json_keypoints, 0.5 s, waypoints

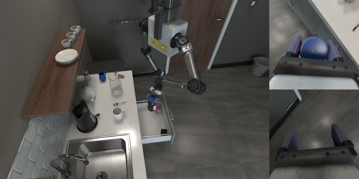R -225 -192 652, -72 -19 -67, -26 97 0, 89. L 399 264 1023, 66 12 -74, 18 -98 1, 66. Base. Camera 1009 881 2120, -39 -55 -74, -78 62 -5
{"right": {"points": [-138.8, -169.0, 732.3, -211.0, -244.9, 652.3, -239.3, -139.6, 652.1]}, "left": {"points": [319.4, 249.8, 1112.3, 406.7, 222.2, 1023.6, 390.9, 306.2, 1023.2]}, "base": [0.0, 0.0, 0.000]}

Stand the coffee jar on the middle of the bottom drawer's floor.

{"right": {"points": [-138.5, -169.1, 732.2, -210.7, -245.1, 652.3, -239.0, -139.8, 652.1]}, "left": {"points": [262.7, 165.6, 938.7, 348.3, 141.3, 849.6, 335.4, 216.5, 849.3]}}
